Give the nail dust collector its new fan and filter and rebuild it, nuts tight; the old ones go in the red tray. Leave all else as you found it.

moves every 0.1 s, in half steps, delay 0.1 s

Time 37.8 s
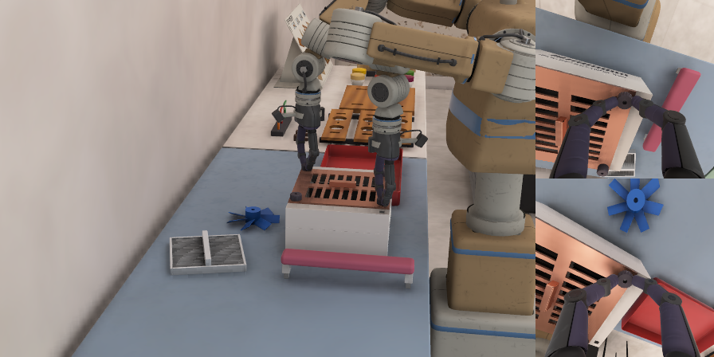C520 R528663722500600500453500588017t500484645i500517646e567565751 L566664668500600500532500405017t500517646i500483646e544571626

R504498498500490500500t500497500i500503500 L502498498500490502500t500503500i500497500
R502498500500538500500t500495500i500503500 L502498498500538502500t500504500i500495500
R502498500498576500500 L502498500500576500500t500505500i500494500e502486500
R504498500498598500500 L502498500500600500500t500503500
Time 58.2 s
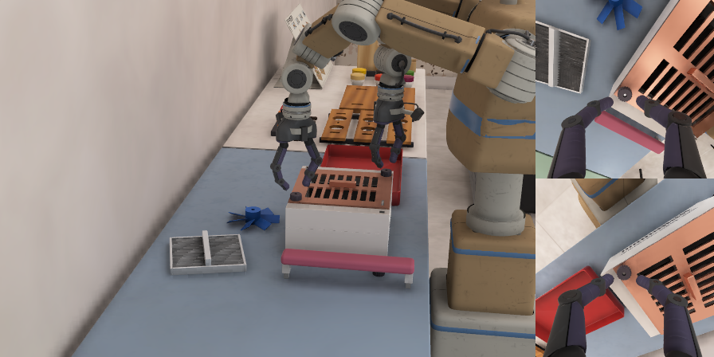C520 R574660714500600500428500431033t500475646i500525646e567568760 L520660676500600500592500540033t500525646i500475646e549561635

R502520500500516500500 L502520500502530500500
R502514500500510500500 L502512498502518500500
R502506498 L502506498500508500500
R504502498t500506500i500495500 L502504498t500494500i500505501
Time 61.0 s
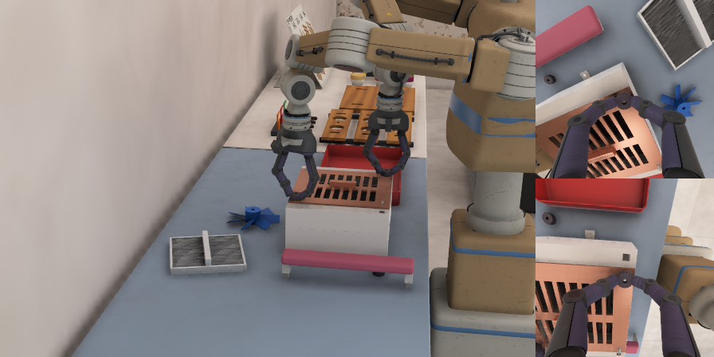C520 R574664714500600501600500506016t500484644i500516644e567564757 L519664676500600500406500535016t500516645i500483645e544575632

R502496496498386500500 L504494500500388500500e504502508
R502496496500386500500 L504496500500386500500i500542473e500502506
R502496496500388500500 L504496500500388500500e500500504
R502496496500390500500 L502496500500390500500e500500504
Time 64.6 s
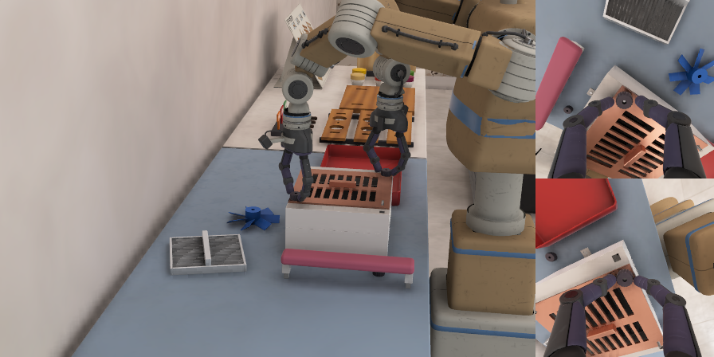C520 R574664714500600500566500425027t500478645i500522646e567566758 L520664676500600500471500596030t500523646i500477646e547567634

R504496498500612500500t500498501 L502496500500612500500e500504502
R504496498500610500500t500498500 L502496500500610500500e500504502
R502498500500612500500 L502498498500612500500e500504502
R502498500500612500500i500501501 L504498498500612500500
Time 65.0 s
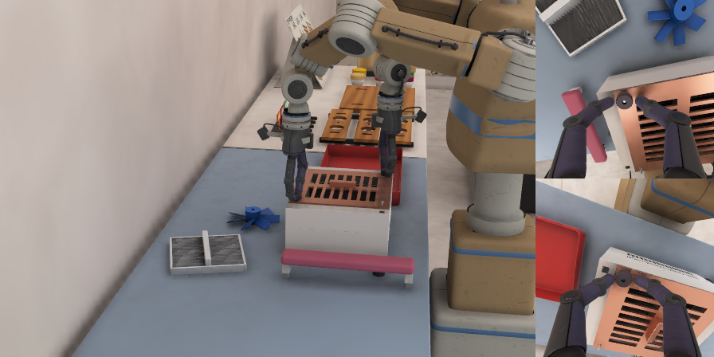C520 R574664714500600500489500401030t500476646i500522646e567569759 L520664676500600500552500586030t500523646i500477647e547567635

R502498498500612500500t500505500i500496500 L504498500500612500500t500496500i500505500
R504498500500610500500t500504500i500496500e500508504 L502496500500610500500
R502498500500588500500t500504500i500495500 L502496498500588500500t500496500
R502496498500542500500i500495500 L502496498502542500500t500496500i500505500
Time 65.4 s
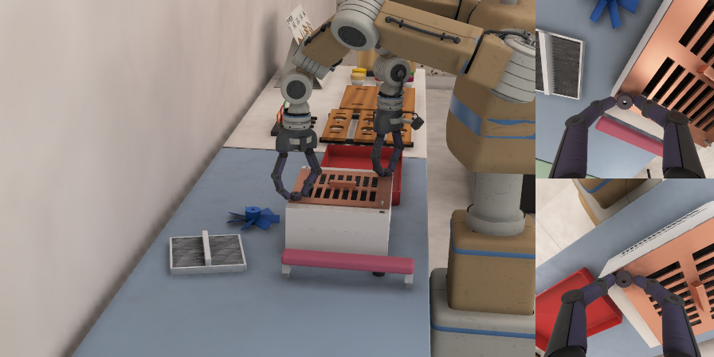C520 R574664714500600500423500437023t500480646i500519646e567571760 L520664676500600500597500525023t500520646i500481647e549563637

R502496498500510500500t500505499i500494498 Lt500493498i500512496
Rt500521491i500472486 L502498498500500500500t500478490i500533483
Rt500534481i500455469 Lt500467480i500545468
Rt500536478i500453465 Lt500470483i500541473
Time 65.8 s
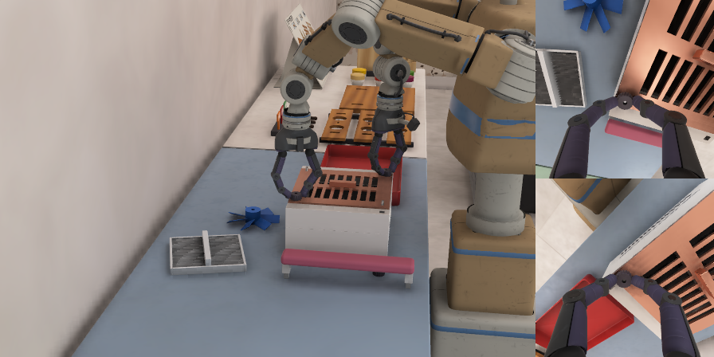C520 R574664714500600500420500440017t500482645i500516645e566571760 L520664676500600500598500521017t500517645i500484646e549563637

R502496498500474500500t500534480i500455468 L504496496500474500500t500469483i500543472
R502496498500430500500t500533481i500456470 L502496496500430500500
R502496498500400500500t500532482i500457471 L502496496500400500500i500544471
R502496498500392502500e502486496 L504496496500390500500
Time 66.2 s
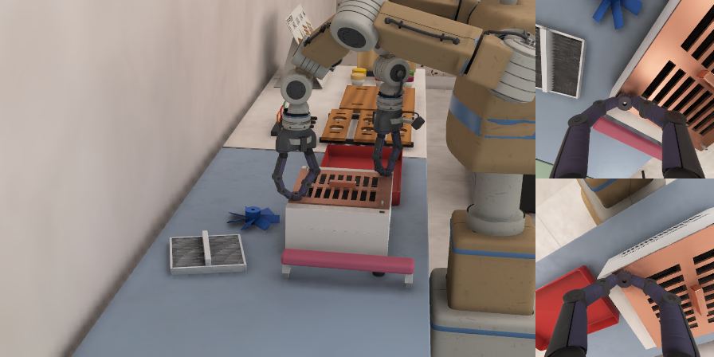C520 R574664714500600500453500412016t500483645i500516645e567570760 L519664676500600500580500560016t500517645i500484645e547565635

R502496498500388502500 L504496496500386500500
R502496498500390500500 L504496496500388500500i500543472
R500496498500390500500 L506496498500388500500
R500496498500390500500e502488498 L506496498500388500500
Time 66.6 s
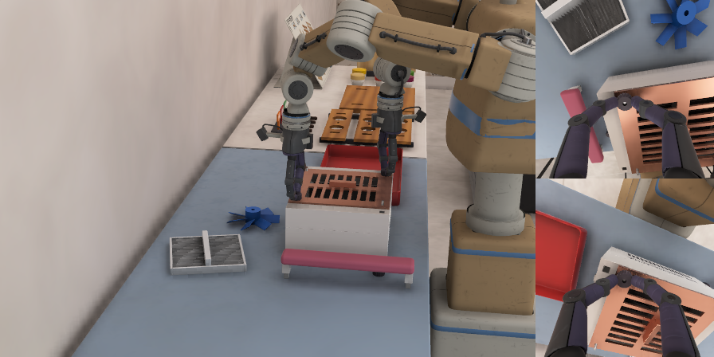C520 R574664714500600500534500406016t500483645i500516645e567568759 L519664676500600500508500600016t500516645i500484645e546570633

R500496498500388500500t500531483i500458472 L506496498500388498500
R500496498500388500500 L506496500500386498500
R500496498500388502500e502488496 L506496500500386500500
R500496498500390502500 L506496502500390500500t500471484i500542473e498506502
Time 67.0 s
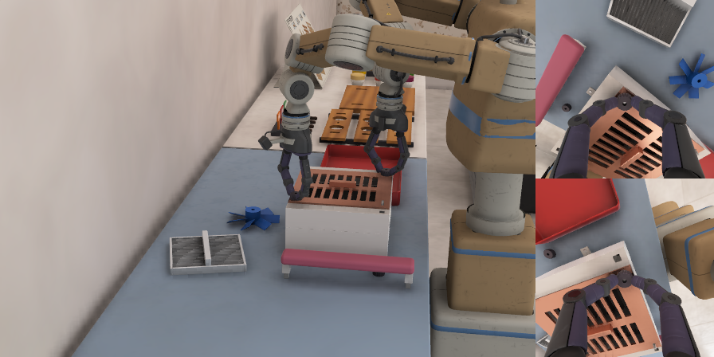C520 R574664714500600500593500462016t500483645i500516645e567565758 L519664675500600500432500573016t500516645i500484646e544575632

R500496496500388500500 L506496502502386500500e500496502
R500496496500388500500 L504496502500386500500e500498504
R502496498500388500500t500530484i500458473 L504496504500388500500e502504508
R502496498498388500500 L504494504500388500500e500500504
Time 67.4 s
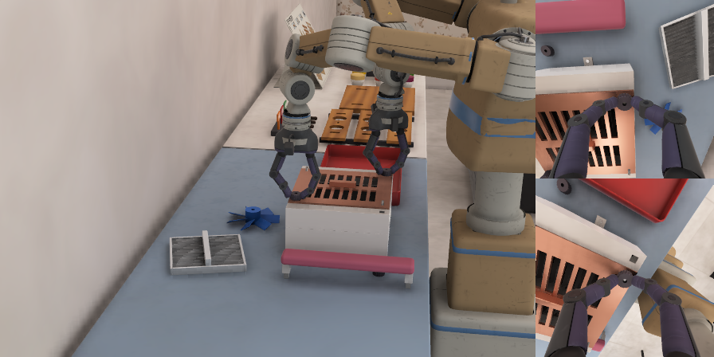C520 R574664714500600501590499545016t500483645i500516645e568562756 L520664675500600499400500497016t500516645i500484646e545574632

R502496496498390500500t500529484 L502496504502388500500e500498502
R502496496498388500500i500459474 L502496504500386502500
R502496498500388500500 L502496504500386502500e500504504
R502496498500390500500t500528485i500460475 L500496502502388500500e500498502
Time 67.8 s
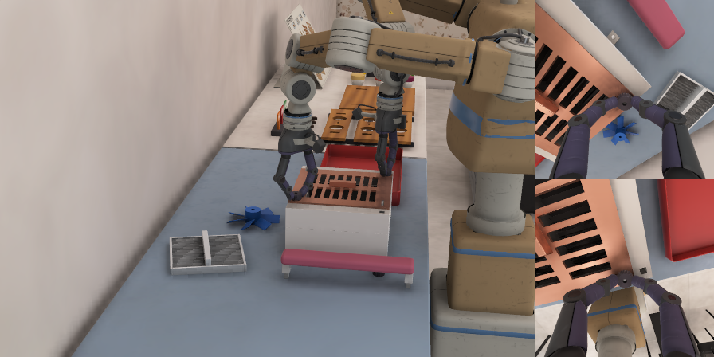C520 R574664714500600501528499596016t500483645i500516646e568560755 L520664675500600499435500424016t500517645i500484645e544575632

R502496496498388500500 L500494502502388500500e502496504
R502498498498390500500 L498496502500388500500e500500504
R502496498498388500500 L498496502500386502500e504500508
R502496498500388500500 L498494500500388502500e502498504
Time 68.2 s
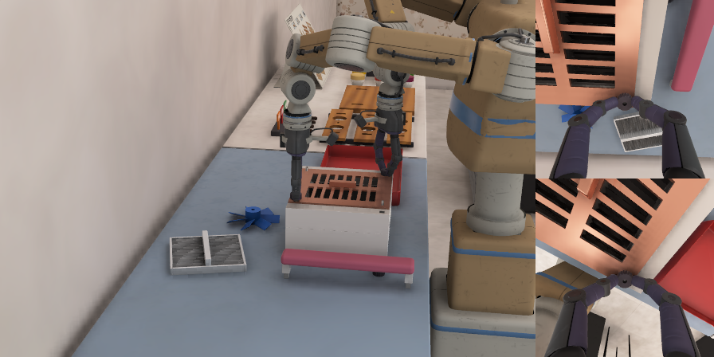C520 R574664714500600500447500585016t500483645i500516646e569558754 L520664676500600500512500401016t500517645i500484645e545574632

R502496498500388500500 L498496500500386502500e500502504
R502496498500388500500 L498496498500384500500e500502502
R502498498500402500500t500515494i500477490 L498496498500400500500t500484493i500524489
R502496498500424500500t500501500i500499500 L498496498500424502500t500501500i500501500
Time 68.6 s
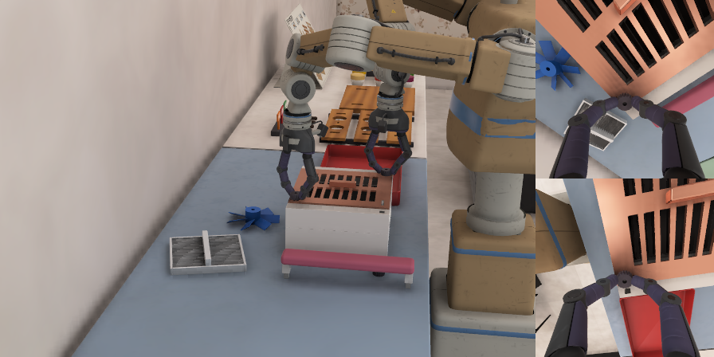C520 R574664714500600500402500521017t500483645i500516646e570556752 L520664676500600500580500439016t500517645i500484646e545575632

Rt500498500i500502500 L500496496500462502500t500502500i500498500
R502498498500512500500t500496500i500504500 L500496496500516500500t500503500i500496500
R502498498500558500500e498502504 L502496498500560500500
R502498500500590500500 L502496500500590500500
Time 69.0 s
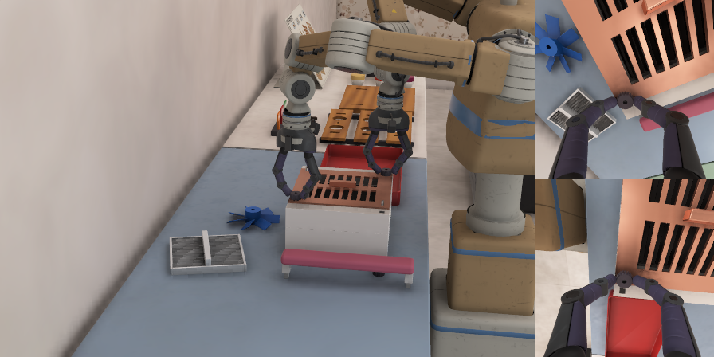C520 R574664713500600500403500523024t500479645i500520646e570556752 L519664676500600500577500436024t500521645i500481646e545575632

R502498500500606500500t500499500i500502500 L504498498500608500500e506474508
R502498500500608500500t500499500i500502500 L504498498500610500500
R502496500500612500500t500498500i500502500 L504496498500612500500i500498500
R504496500500610502500e498508508 L502496500500608500500t500501500
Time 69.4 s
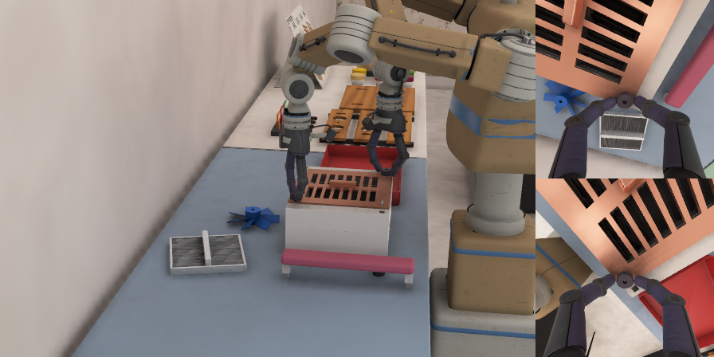C520 R574664713501600500450500587028t500478645i500522646e569558754 L520664676500600500506500400025t500521645i500480646e546569633

R504498500500612502500i500501501 L502496500500610500500t500502501i500497501
R502498498500610500500t500499501 L504498498500610500500e504492506
R502498498500612500500 L502498498500612500500t500502501e502500504
R502498500500612500500 L502498498500612500500e500504502
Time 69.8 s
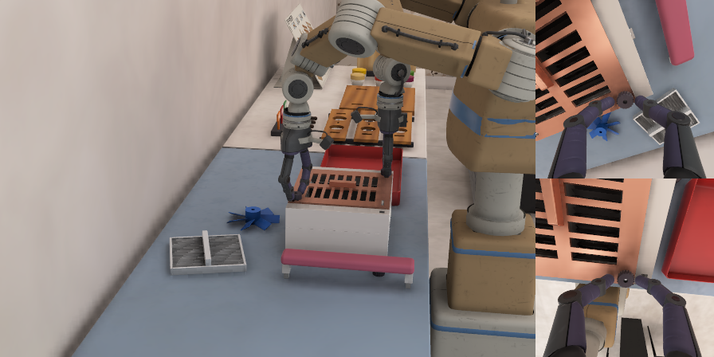C520 R574664713500600500531500595031t500476646i500523647e568560755 L520664676500600500430500429030t500523646i500477647e547567635

R502498500500612500500 L502496500500612500500e500504502
R502498498500612500500 L502496500500612500500e500504502
R502498500502612500500 L504498498500612500500
R502496500500612500500 L504498498500610500500e500504502
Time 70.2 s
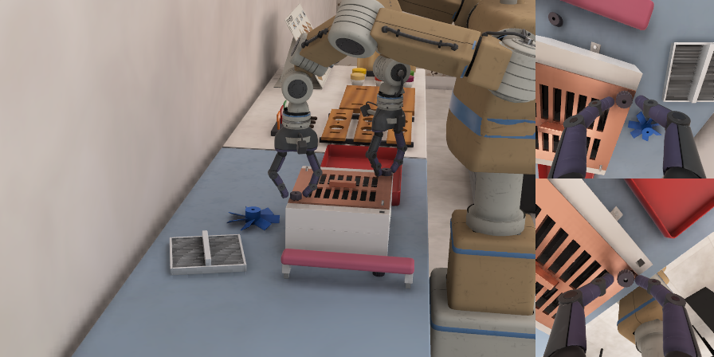C520 R574664714500600500591500541031t500476646i500523647e568563756 L520664676500600500400500504030t500524646i500477647e547566635

R504496500500612500500 L502498500500612500500e498508500
R504498500500610500500 L502498500500612500500e500506502
R502498498500612500500 L502498498500612500500e500502500
R502498498500612500500 L504496498500612500500
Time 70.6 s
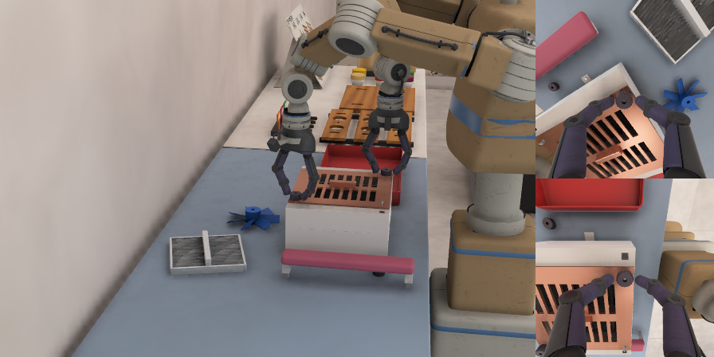C520 R574664713500600500591500458031t500476646i500523647e567565758 L520664676500600500437500578030t500524646i500477647e547567635

R502498500500610500500e498508504 L502496498500610500500e502502502
R502498500500610500500 L502498500500610500500e498508500
R502498500500612500500 L502498498502612500500e498508500
R502498498500612500500 L502498498500612500500e500502500
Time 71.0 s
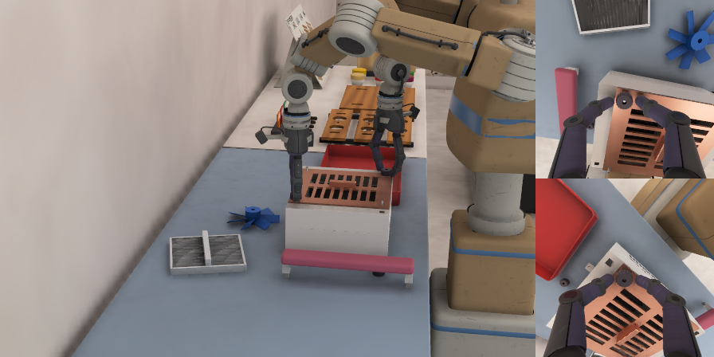C520 R574664714500600500530500405031t500476646i500523647e567567759 L520664676500600500515500599030t500524646i500477647e547567634

R502498498500610500500 L504496498500610500500e500504502
R502496500500612500500 L504496500500612500500
R502498500500610500500t500506500i500494500 L502498500500610500500t500495500i500505500
R504498500500612500500 L502498500500612500500e508488510
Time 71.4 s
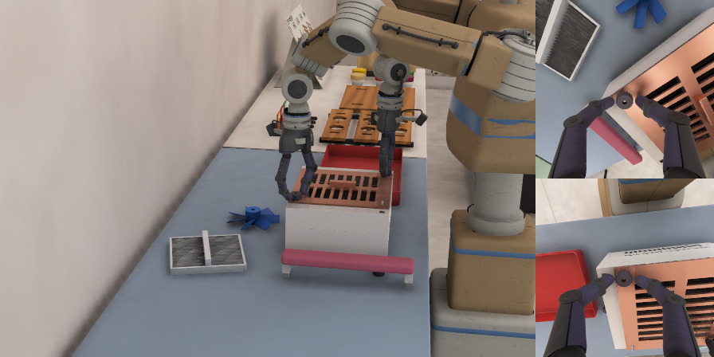C520 R574664714500600500450500413029t500477646i500522647e567570760 L520664676500600500583500555029t500523646i500477647e548565636

R502498500500588500500t500506500i500494500 L502498498502588500500t500495500i500505500
R502498498500542500500t500504499i500494498 L502496498502542500500t500499500i500501500
R502498498500510500500t500513494i500482492 Lt500489496i500515494
Rt500521490i500472485 Lt500477490i500532484
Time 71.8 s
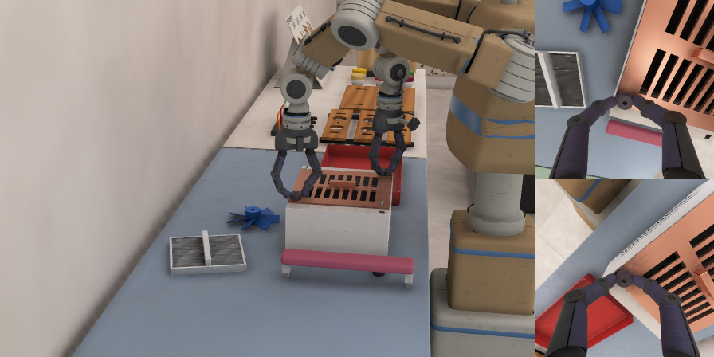C520 R574664714500600500420500440019t500481646i500517646e566571760 L520664676500600500598500519020t500519646i500482646e548563636

Lt500469483i500542473
Rt500523489i500468483 Lt500472485i500539476
Rt500526487i500464480 Li500538478
Rt500527486i500463478 L502496496t500474487i500536480
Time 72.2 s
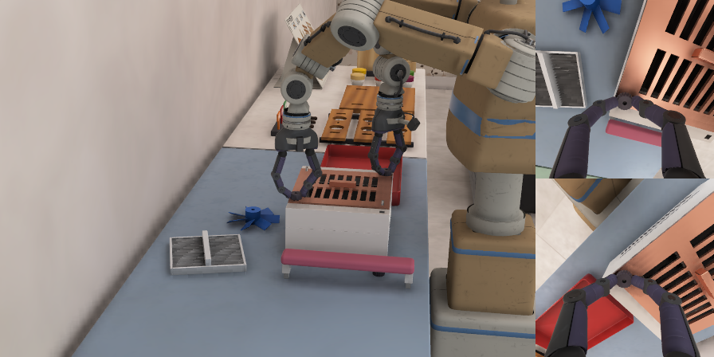C520 R574664714500600500420500440017t500482645i500516645e566571760 L520664676500600500598500519016t500517645i500484646e548563636

Lt500475487
Ri500464479 L502494496t500475488i500535481
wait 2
R502496498500454500500 L502496496500454500500t500476489i500534482
R502496498500408500500e502486496 L502496496500408500500i500533482
